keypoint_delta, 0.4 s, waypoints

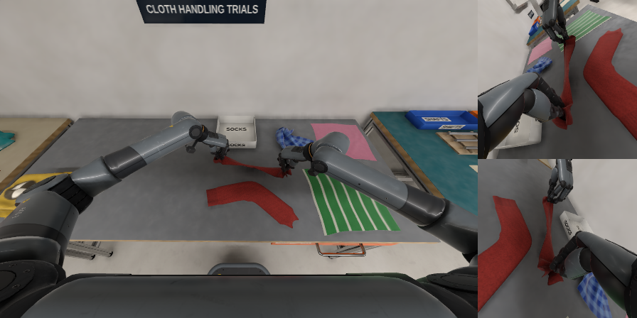R 189 542 373, 0 100 -1, -75 1 67, 0, tips 13 46 122, 23 45 123, 6 56 127, -13 47 121. L -80 544 440, -1 100 1, -96 0 -27, 0, tips 14 -39 124, 24 -51 125, 6 -53 125, -13 -48 121. Base. Head 0 52. Camera 1456, 0 79 62, 100 0 0

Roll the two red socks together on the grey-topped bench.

R496476468500499500501499501t509532482i499483491m500485492r500500500 L496474476500500499501500498t508461480i498522489m500513493r500500500 B500500500 E500500
